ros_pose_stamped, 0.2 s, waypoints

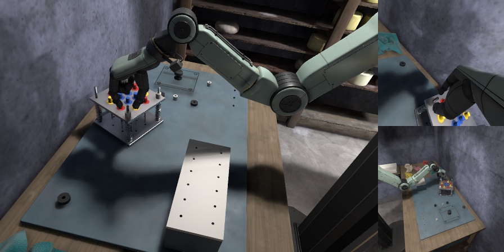R 768 112 1052, 5 2 -100, 97 25 6, 12, tips 20 34 149, 21 79 150, 8 52 90, -13 48 79. Base. Camera 547 664 1493, 5 -75 -66, -98 -17 12
pose: {position: {x: 0.7682, y: 0.1118, z: 1.0523}, orientation: {x: 0.613, y: 0.790, z: 0.024, w: 0.015}}
gripper: {position: 0.0124}
thumb: {thumb_x: 0.0196, thumb_y: 0.0339, thumb_z: 0.1491}
index: {index_x: 0.0205, index_y: 0.0785, index_z: 0.1504}
middle: {middle_x: 0.0081, middle_y: 0.0522, middle_z: 0.0897}
ring: {ring_x: -0.0131, ring_y: 0.0485, ring_z: 0.0794}
base: {forward: 0.0000, left: 0.0000, turn_left: 0.000}

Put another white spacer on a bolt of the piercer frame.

pose: {position: {x: 0.7597, y: 0.0935, z: 1.0690}, orientation: {x: 0.627, y: 0.779, z: 0.024, w: 0.016}}
gripper: {position: 0.0122}
thumb: {thumb_x: 0.0195, thumb_y: 0.0334, thumb_z: 0.1491}
index: {index_x: 0.0203, index_y: 0.0789, index_z: 0.1506}
middle: {middle_x: 0.0081, middle_y: 0.0520, middle_z: 0.0897}
ring: {ring_x: -0.0132, ring_y: 0.0485, ring_z: 0.0795}
